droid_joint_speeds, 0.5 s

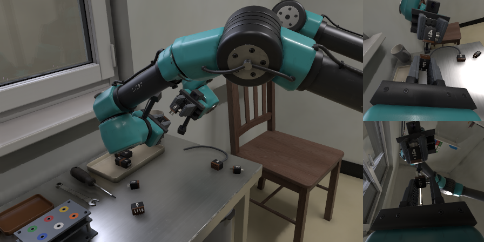R joints -11 66 71 94 78 13, 679 151 972, 0 97 24, -87 12 -48, 28. L joints 11 55 66 55 82 -151, 714 206 933, -1 -97 -25, -87 13 -48, 20. Camera 267 917 1313, 43 -81 -41, -89 -46 -3

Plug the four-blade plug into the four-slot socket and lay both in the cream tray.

[0.00, 0.04, -0.06, 0.00, 0.00, 0.01, 1.00, -0.01, -0.03, 0.04, 0.01, -0.01, 0.00, 1.00]
